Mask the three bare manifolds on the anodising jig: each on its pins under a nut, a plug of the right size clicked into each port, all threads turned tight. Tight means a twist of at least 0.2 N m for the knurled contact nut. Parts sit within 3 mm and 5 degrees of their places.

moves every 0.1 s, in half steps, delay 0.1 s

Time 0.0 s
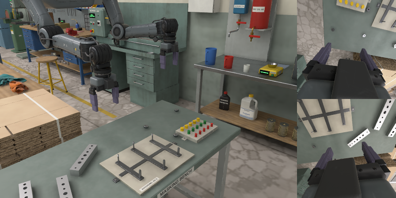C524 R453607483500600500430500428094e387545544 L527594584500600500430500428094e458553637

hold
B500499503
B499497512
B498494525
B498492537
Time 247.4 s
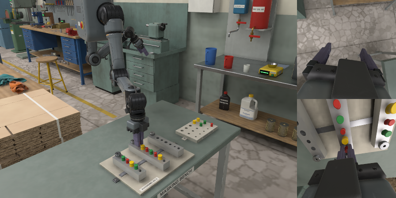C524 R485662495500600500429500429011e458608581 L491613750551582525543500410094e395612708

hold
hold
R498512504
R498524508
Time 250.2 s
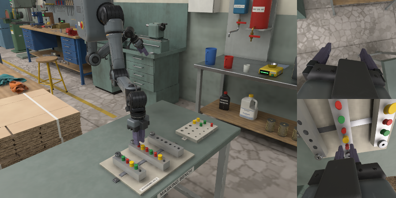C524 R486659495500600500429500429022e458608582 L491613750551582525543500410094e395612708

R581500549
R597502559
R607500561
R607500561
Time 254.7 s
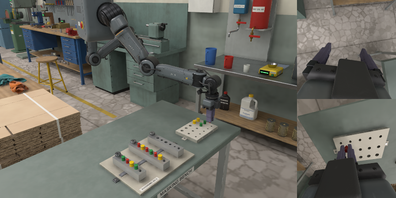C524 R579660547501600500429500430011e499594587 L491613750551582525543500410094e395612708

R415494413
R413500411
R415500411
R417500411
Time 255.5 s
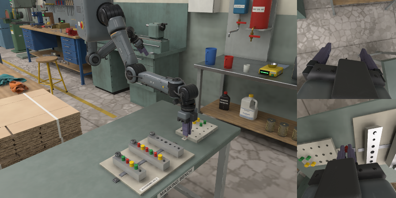C524 R541659508501600500429501430011e481600576 L491613750551582525543500410094e395612708

R435500431
R451502449
R472502472
R488502488
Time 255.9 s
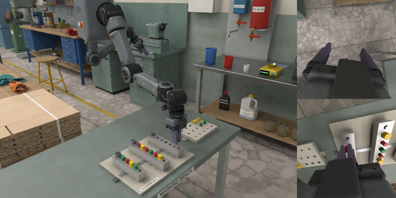C524 R528659494501600500429500430011e477599570 L491613750551582525543500410094e395612708

R496504496
R500506500
hold
R500502500
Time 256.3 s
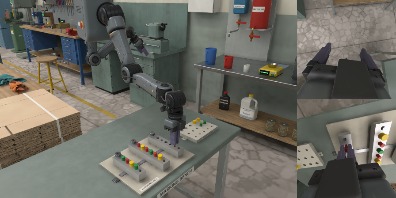C524 R527660493500600500429500430011e477598569 L491613750551582525543500410094e395612708

R500502500
hold
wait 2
R500504500
R500508500
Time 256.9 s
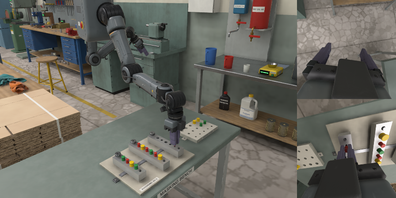C524 R527661493500600500429500430011e477598569 L491613750551582525543500410094e395612708

R500510500
R500510500
R500506500
hold
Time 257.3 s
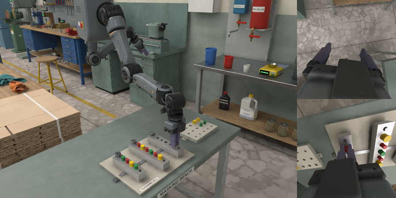C524 R527663494500600500429500430011e477598569 L491613750551582525543500410094e395612708

hold
R498512504
R496524506
R492532510
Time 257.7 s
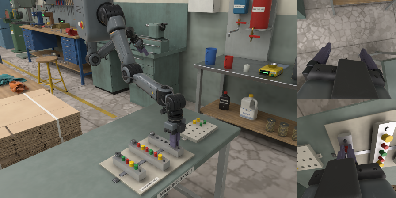C524 R527664494501600500429500430011e477598569 L491613750551582525543500410094e395612708

R488542518
R488544518502500502500
R488540518
R496518508
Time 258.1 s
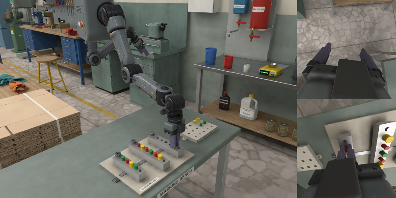C524 R527664494501600499429500430011e476599570 L492613750551582525543500410094e394611709

R502500498
R502494496
hold
hold
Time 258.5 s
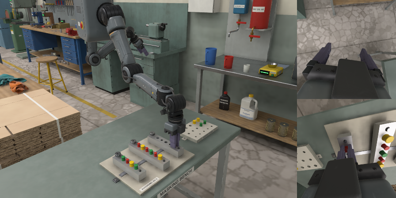C524 R527664494500600501429500430011e477598568 L491613750551582525543500410094e395612708

hold
hold
R502496498500500500511
R502500500
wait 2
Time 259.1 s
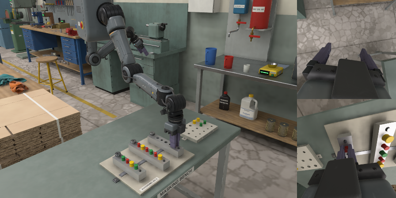C524 R527664494500600500429500430020e477598568 L491613750551582525543500410094e395612708

hold
hold
hold
hold
R500488500
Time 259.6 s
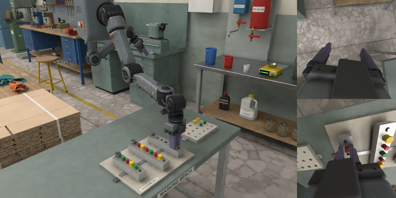C524 R527664494500600500429500430022e477598568 L491613750551582525543500410094e395612708

R500476500
R500474500
R502480506
R516490524
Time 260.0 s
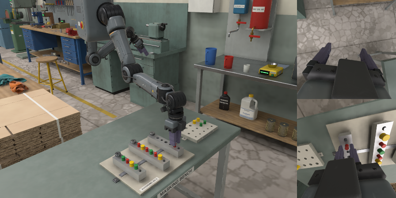C524 R527660494500600500429500430022e477598569 L491613750551582525543500410094e395612708

R531498546500500500503
R551502573
R565502593
R573502603
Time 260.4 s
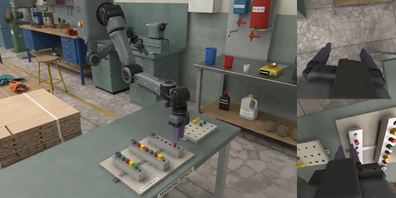C524 R534659503500600500429500430022e477601574 L491613750551582525543500410094e395612709

R575500605
R573500603
R573500603
R573500603
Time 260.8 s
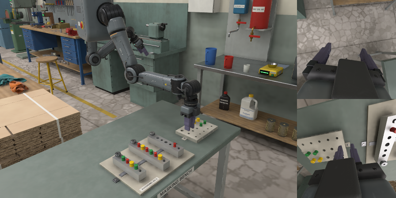C524 R550659527500600500429500430025e480603583 L491613750551582525543500410094e395612709

R571500601
R559508587
R547516569
R530526540
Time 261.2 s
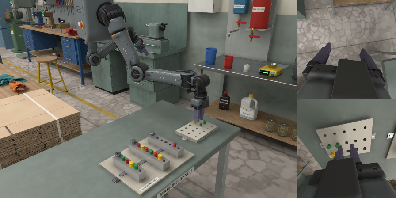C524 R566660548500600500429500430025e486602589 L491613750551582525543500410094e395612709

R514532518
R504526506
R500516502
hold
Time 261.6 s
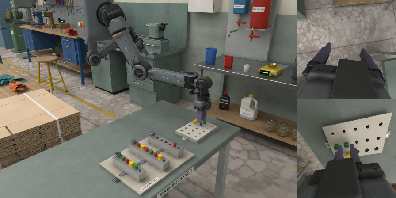C524 R570665554500600500429500430025e489601592 L491613750551582525543500410094e395612708

hold
hold
R500516500
R500530500
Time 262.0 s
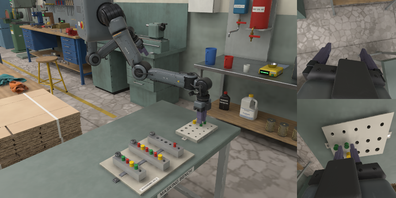C524 R570667554500600500429500430025e489601592 L491613750551582525543500410094e395612708

R500526500
R502516498
hold
hold
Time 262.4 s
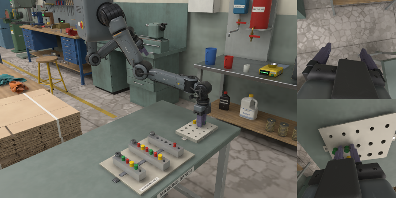C524 R570672554500600500429500430025e490601592 L491613750551582525543500410094e395612708

R500500500500500500475
hold
hold
R500500500
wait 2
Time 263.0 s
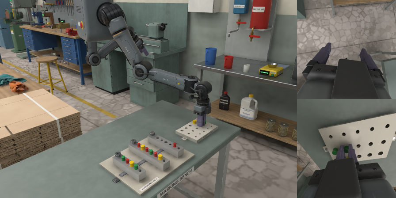C524 R570672554500600500429500430014e490601592 L491613750551582525543500410094e395612708

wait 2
R498482500
R494462496
R482448478
R464446458
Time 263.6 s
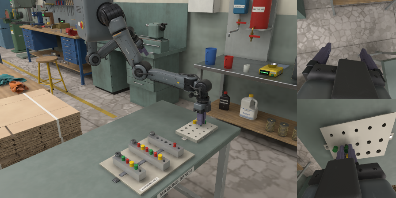C524 R570668554500600500429500430014e489602592 L491613750551582525543500410094e395612708

R443462431500502500500
R427482413
R421494405
R419500403
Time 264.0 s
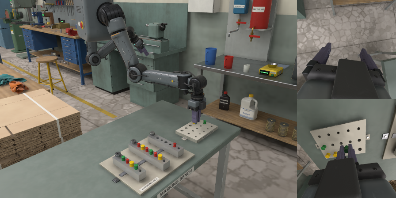C524 R558659540500600500428501430014e481604588 L491613750551582525543500410094e395612708

R419500401
R419500401
R419500403
R423500407
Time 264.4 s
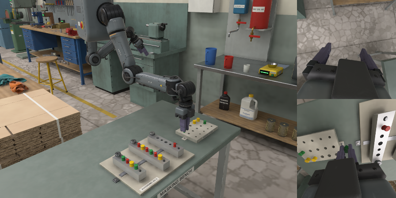C524 R539659518500600501428501430014e476604582 L491613750551582525543500410094e395612708

R435500421
R449500439
R468502464
R484504482
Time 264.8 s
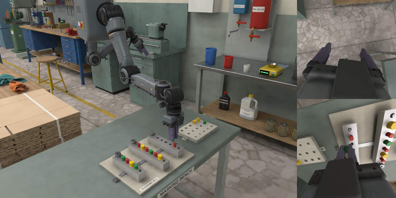C524 R525659500500600501428501430014e473603575 L491613750551582525543500410094e395612708

R494504494
R500504498
R502504500
hold
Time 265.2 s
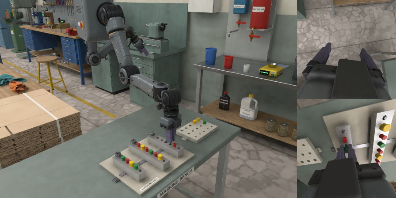C524 R522660498500600500428500430014e473602574 L491613750551582525543500410094e395612708

R500502502
hold
R500500500
hold
hold
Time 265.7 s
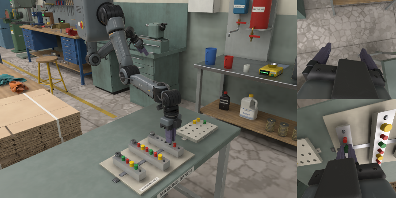C524 R523660498500600500428500430014e473602574 L491613750551582525543500410094e395612708

hold
R500502500
R498508502
R498510502
R498512500
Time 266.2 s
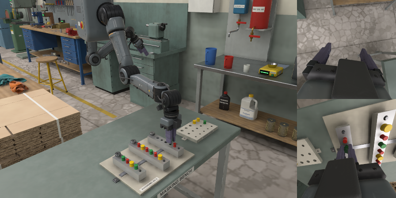C524 R523661498500600500428500430014e473602574 L491613750551582525543500410094e395612708

R500508500
hold
hold
hold
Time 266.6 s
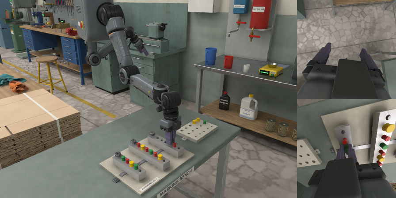C524 R522663498500600500428500430014e473602574 L491613750551582525543500410094e395612708

R498512502
R496526506
R494532510
R490540516
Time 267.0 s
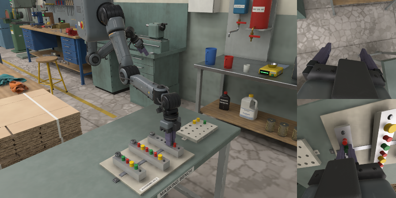C524 R522664498500600500428500430014e473602574 L491613750551582525543500410094e395612708

R488542518
R490538516
R496518508
R502500498
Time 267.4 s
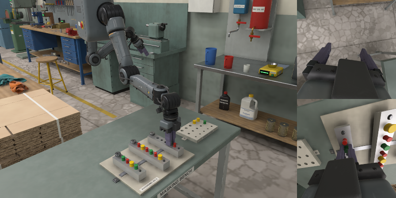C524 R522664498501600499428500430014e472603575 L492613750551582525543500410094e394611709

R502494496
hold
hold
hold
hold
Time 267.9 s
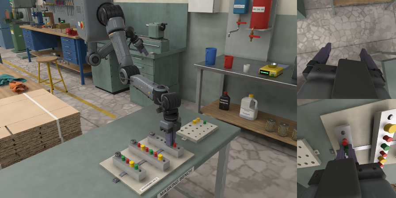C524 R522664498500600500428500430014e473602574 L491613751551582525543500410094e395612708

R502496498500500500511
R500500500
hold
hold
hold
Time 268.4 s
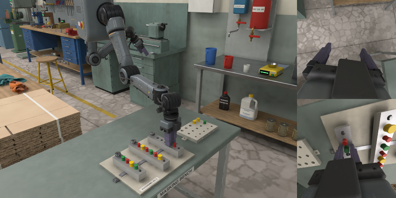C524 R522664498500600500428500430025e473602574 L491613750551582525543500410094e395612708

hold
hold
R500488500
R500476502
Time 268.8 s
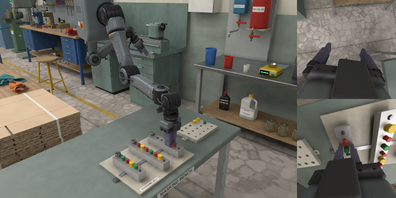C524 R522664498500600500428500430025e473602574 L491613750551582525543500410094e395612708

R502476504
R506482510500504500503
R522490532500516500500
R537498558500526500500
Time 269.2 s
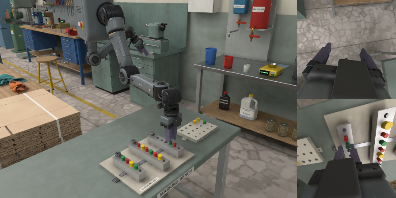C524 R523659500500600500426500433025e472603575 L491613750551582525543500410094e395612708

R551500585500536500500
R561500601500546500500
R565500607500548500500
R567500607500548500500
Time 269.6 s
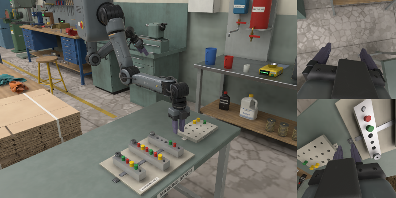C524 R536659520500600500409500458028e472606583 L491613750551582525543500410094e395612709

R567502607502548500500
R565500605502548500500
R565500605500544500500
R563502601500536500500
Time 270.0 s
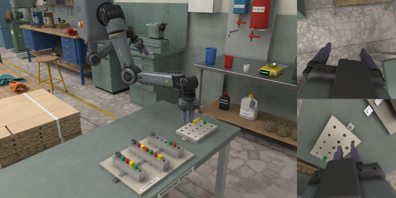C524 R550659543500600500400500494028e474607589 L491613750551582525543500410094e395612709

R553508587500524498500
R541516566500512498500
R524526542502504500500
R512532520
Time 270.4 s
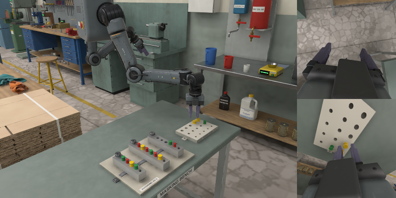C524 R561662561500600500400500509028e480606594 L491613750551582525543500410094e395612709

R504526506
R500516500
hold
hold
